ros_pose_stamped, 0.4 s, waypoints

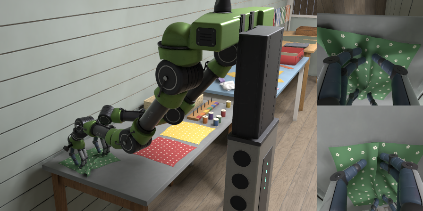R 692 -62 18, -1 0 -100, -98 20 1, 29, tips 0 -16 146, 12 29 147, -12 29 147. L 704 95 18, 0 0 -100, 100 -5 0, 17, tips 0 12 146, 12 -27 147, -12 -16 148. Base. Camera -451 1225 897, 49 -80 -35, -85 -52 -1
right_pose: {position: {x: 0.6923, y: -0.0623, z: 0.0176}, orientation: {x: 0.632, y: -0.775, z: -0.004, w: 0.003}}
right_gripper: {position: 0.0287}
right_thumb: {thumb_x: 0.0000, thumb_y: -0.0164, thumb_z: 0.1457}
right_index: {index_x: 0.0115, index_y: 0.0293, index_z: 0.1472}
right_middle: {middle_x: -0.0115, middle_y: 0.0293, middle_z: 0.1472}
left_pose: {position: {x: 0.7044, y: 0.0950, z: 0.0184}, orientation: {x: 0.725, y: 0.689, z: -0.002, w: 0.001}}
left_gripper: {position: 0.0169}
left_thumb: {thumb_x: 0.0000, thumb_y: 0.0125, thumb_z: 0.1460}
left_index: {index_x: 0.0115, index_y: -0.0266, index_z: 0.1467}
left_middle: {middle_x: -0.0115, middle_y: -0.0164, middle_z: 0.1479}
base: {forward: 0.0000, left: 0.0000, turn_left: 0.000}

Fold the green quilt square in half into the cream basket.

right_pose: {position: {x: 0.6937, y: -0.0632, z: 0.0133}, orientation: {x: 0.631, y: -0.775, z: -0.002, w: 0.002}}
right_gripper: {position: 0.0088}
right_thumb: {thumb_x: 0.0000, thumb_y: -0.0075, thumb_z: 0.1458}
right_index: {index_x: 0.0115, index_y: 0.0284, index_z: 0.1471}
right_middle: {middle_x: -0.0115, middle_y: 0.0289, middle_z: 0.1471}
left_pose: {position: {x: 0.7050, y: 0.0951, z: 0.0159}, orientation: {x: 0.724, y: 0.689, z: -0.001, w: 0.002}}
left_gripper: {position: 0.0071}
left_thumb: {thumb_x: 0.0000, thumb_y: 0.0027, thumb_z: 0.1453}
left_index: {index_x: 0.0115, index_y: -0.0260, index_z: 0.1465}
left_middle: {middle_x: -0.0115, middle_y: -0.0147, middle_z: 0.1465}
base: {forward: 0.0000, left: 0.0001, turn_left: 0.000}
